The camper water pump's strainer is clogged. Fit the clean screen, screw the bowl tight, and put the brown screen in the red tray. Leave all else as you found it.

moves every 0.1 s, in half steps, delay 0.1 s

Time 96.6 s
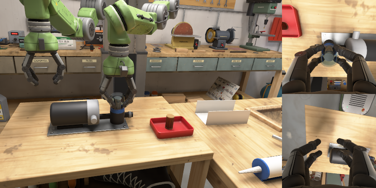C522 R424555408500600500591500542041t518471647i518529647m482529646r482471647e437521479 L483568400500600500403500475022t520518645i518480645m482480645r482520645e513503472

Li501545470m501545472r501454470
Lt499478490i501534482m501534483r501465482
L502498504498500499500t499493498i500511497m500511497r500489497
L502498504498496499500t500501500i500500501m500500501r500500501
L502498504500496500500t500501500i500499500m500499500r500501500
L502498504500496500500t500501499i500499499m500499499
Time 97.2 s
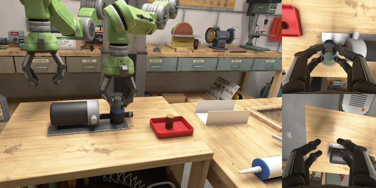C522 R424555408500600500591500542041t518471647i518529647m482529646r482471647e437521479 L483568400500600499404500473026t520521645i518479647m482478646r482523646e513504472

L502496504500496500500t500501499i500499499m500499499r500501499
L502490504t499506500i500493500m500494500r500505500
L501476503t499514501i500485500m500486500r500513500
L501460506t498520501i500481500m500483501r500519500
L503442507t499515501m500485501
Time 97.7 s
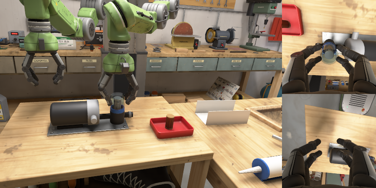C522 R424555408500600500591500542041t518471647i518529647m482529646r482471647e437521479 L483564400500600500404500471055t519536646i518465646m482466646r482535646e513502472

L509434508i500492500r500508500
L527442518t500502500
L547460531i500499501m500499500
L569478544
L584490554
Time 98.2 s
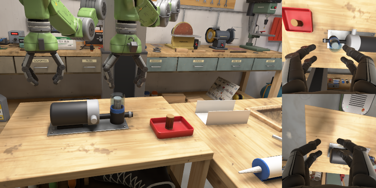C522 R424555408500600500591500542041t518471647i518529647m482529646r482471647e437521479 L490552404500600499404500471070t519543646i518457646m482457647r482543646e516501476

L594496561
L596494562
L591494558
L579496551
L558498536
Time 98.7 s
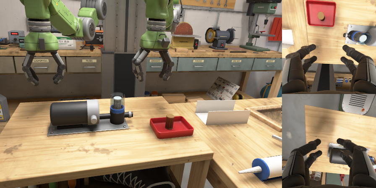C522 R424555408500600500591500542041t518471647i518529647m482529646r482471647e437521479 L512550418500600499404499471070t519543646i518457647m482457647r482543646e528507491

L538500523
L520500513
hold
hold
hold
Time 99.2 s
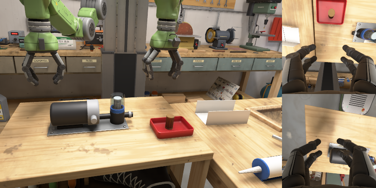C522 R424555408500600500591500542041t518471647i518529647m482529646r482471647e437521479 L519550422500600500404500471070t519543646i518457647m482457647r482543646e531507496

hold
hold
L501500503
hold
hold
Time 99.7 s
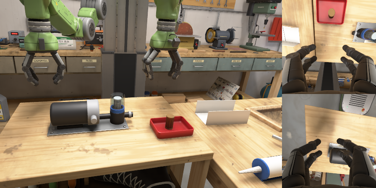C522 R424555408500600500591500542041t518471647i518529647m482529646r482471647e437521479 L519550422500600500404500471070t519543646i518457647m482457647r482543646e531507496

hold
hold
hold
hold
hold
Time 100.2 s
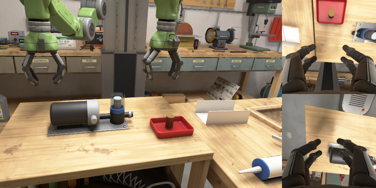C522 R424555408500600500591500542041t518471647i518529647m482529646r482471647e437521479 L519550422500600500404500471070t519543646i518457647m482457647r482543646e531507496

done
